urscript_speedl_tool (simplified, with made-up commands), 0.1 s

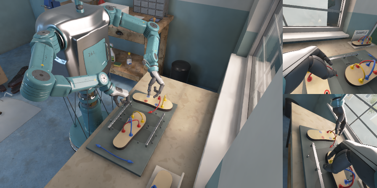R -85 710 726, 0 100 0, 98 0 22, 10, tips 15 29 124, 16 64 126, 6 44 74. L 86 686 788, -39 72 -57, -89 -13 45, 9, tips 15 -29 125, 15 -64 125, 6 -43 74. Base. Camera 817, 2 65 76, 100 -3 0

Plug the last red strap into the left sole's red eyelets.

right: speedl(in_tool([0.000, 0.000, 0.000, 0.00, 0.00, 0.00]), a=5)
right: rq_move(229)
right: set_thumb([0.000, 0.000, 0.000])
right: set_index([0.000, 0.000, 0.000])
right: set_middle([0.000, 0.000, 0.000])
left: speedl(in_tool([-0.002, -0.024, 0.026, -0.33, -0.39, 0.46]), a=5)
left: rq_move(231)
left: set_thumb([0.000, 0.000, 0.000])
left: set_index([0.000, 0.000, 0.000])
left: set_middle([0.000, 0.000, 0.000])
set_base([0.000, 0.000, 0.00])
